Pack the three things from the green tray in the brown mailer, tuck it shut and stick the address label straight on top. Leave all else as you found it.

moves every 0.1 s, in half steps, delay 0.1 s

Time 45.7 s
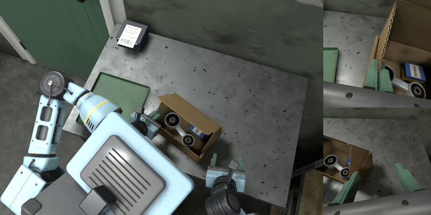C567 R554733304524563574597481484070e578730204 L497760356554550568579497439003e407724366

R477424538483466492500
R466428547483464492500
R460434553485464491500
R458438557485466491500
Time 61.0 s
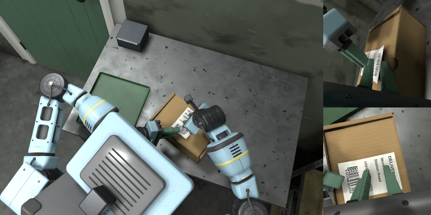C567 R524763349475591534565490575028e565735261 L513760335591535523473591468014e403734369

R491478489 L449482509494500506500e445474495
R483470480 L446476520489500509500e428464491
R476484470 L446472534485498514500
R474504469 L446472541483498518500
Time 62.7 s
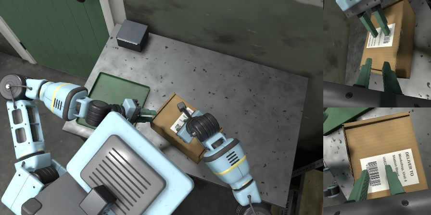C567 R518760340475591534564489576041e567734257 L491747346583554516459577452030e374725364

R530414469518500491540 L481442500490498511540e497494499
R543430452521498489540 L480450506485498514540e507498500
R556452436523498488533 L486464519485498517540e508498502
R568472424525498487500 L491480534483498518530
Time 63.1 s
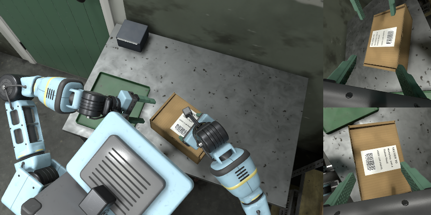C567 R526743332482587546562474574098e570727248 L487736347578562511453569445087e373723364

R571484417526498488500e539520378 L497498544482500516500
R567492420523496488500e531526376 L502512551482500516500
R557496433518498491500e518524397 L501516547485498514500
R543498449513498494500 L502514537489498512500
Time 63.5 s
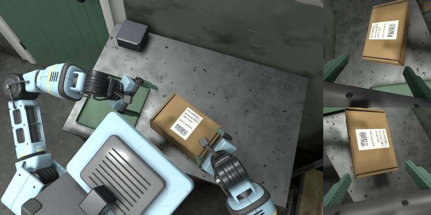C567 R540740315488578562558455568110e578731223 L486736357569572503445555437110e376723364

R526498470507498496500 L501510523
R511498488503500498500
L499502503498498501500
R500500500
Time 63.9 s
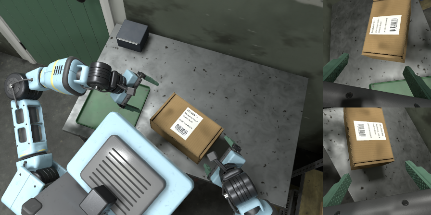C567 R545739310490575566556450566110e580734212 L486737361567575501444550434110e378724365

L500500500500500500500
hold
hold
hold
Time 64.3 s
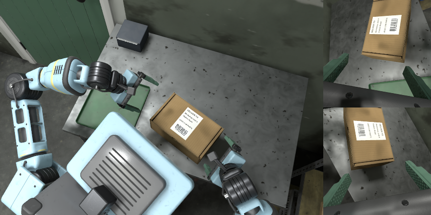C567 R545739310490575565556450566110e580734212 L486737361566575500444550434110e378724365

hold
hold
hold
hold
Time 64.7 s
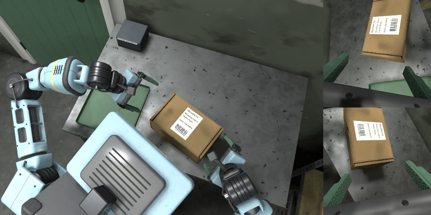C567 R545739310490575565556450566110e580734212 L486737361566575500444550434110e378724365

done
